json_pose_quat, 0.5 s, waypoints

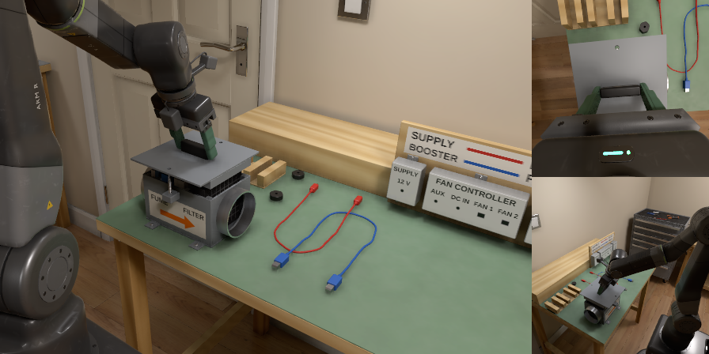R 480 62 170, 33 1 -94, 1 -100 0, 70. Base. Camera -202 -552 588, 74 48 -47, 56 -82 4
{"arm": {"position": [0.480, 0.062, 0.170], "rotation": [0.003, -0.986, -0.005, -0.169], "gripper": 0.070}, "base": [0.000, 0.000, 0.000]}

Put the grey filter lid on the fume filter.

{"arm": {"position": [0.479, 0.063, 0.163], "rotation": [0.002, -0.985, -0.005, -0.173], "gripper": 0.060}}
